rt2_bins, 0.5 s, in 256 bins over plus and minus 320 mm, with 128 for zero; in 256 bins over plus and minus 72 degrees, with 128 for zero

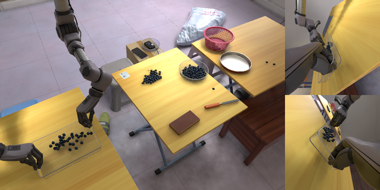R 524 -138 45, 43 19 -88, -3 98 20, 0, tips 15 41 124, 21 52 125, 5 53 126, -11 55 122, -28 48 109. L 444 115 46, 46 -10 -88, -3 99 -13, 0, tips 15 -41 124, 21 -52 125, 5 -53 126, -11 -53 122, -28 -48 109. Base. Camera 1064 37 905, -57 33 -75, 50 87 1

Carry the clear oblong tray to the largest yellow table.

0 128 128 123 128 128 128 255 128 128 128 128 128 128 128 128 128 128 128 128 128 128 128 128 128 123 128 128 128 255 128 128 128 128 128 128 128 128 128 128 128 128 128 128 128 128 128 128
